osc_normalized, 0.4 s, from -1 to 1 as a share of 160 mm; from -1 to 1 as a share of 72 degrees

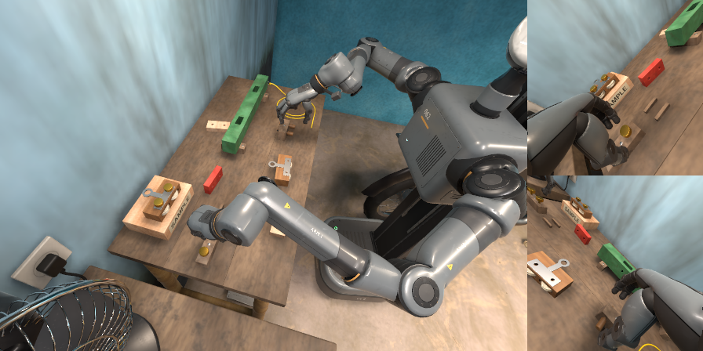R 504 -165 112, 0 0 -100, 100 2 0, 68, tips 17 4 124, 27 89 125, 6 89 125, -13 40 67. L 717 281 82, 0 -1 -100, -88 47 0, 42, tips 17 -18 123, 26 -76 125, 6 -76 124, -13 -40 67. Base. Camera 608 555 674, -1 -62 -78, -100 -6 6

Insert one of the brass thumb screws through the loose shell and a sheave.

[0.000, 0.000, 0.000, 0.000, 0.000, 0.000, -0.42, 0.000, 0.000, 0.000, 0.000, 0.000, 0.000, 0.000, 0.000, 0.000, 0.000, 0.000, 0.000, 0.000, -0.001, -0.006, 0.000, 0.000, 0.000, 0.13, 0.000, 0.000, 0.000, 0.000, 0.000, 0.000, 0.000, 0.000, 0.000, 0.000, 0.000, 0.000, 0.000, 0.000, 0.000]
